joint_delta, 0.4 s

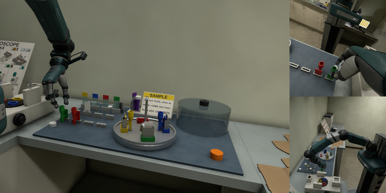R joints 4 64 65 93 -149, 540 -65 82, -16 -30 -94, -88 47 0, 17, tips 15 24 125, 15 69 126, 7 44 75. Torso joints 728. Base. Camera -186 -270 313, 96 -12 -26, -10 -99 7

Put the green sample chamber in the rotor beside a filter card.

R501511496492499499t500500500i500500500m500499499 B500500500
